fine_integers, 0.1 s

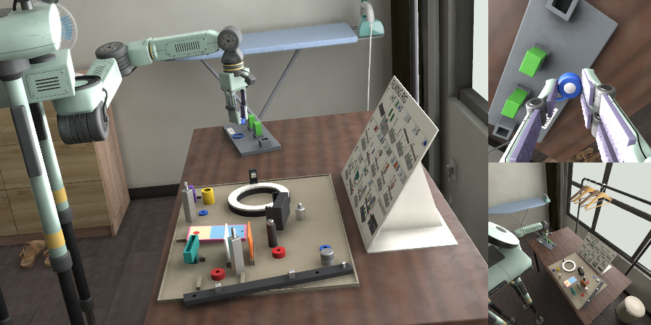R 685 244 881, 0 0 -100, -88 -48 0, 28. Base. Camera 315 -1636 1497, 18 91 -38, 97 -23 -11
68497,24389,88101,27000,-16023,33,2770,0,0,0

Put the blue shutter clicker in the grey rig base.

68237,28081,86201,27043,-15950,-24,1908,-9,17,1
